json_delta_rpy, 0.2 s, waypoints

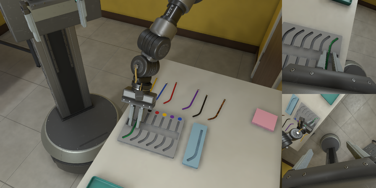R 451 -72 1187, 0 0 -100, 0 -100 0, 110. L 567 66 821, 30 -40 -87, -79 -61 0, 18. Camera 1006 -189 1514, -57 37 -73, 54 84 0

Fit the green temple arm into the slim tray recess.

{"right": {"position": {"x": -0.2, "y": -0.1, "z": 0.2}}, "left": {"position": {"x": 0.5, "y": 0.7, "z": -0.1}, "rotation": {"roll": 0.3, "pitch": -0.2, "yaw": 0.0}, "grip": 0.12}}
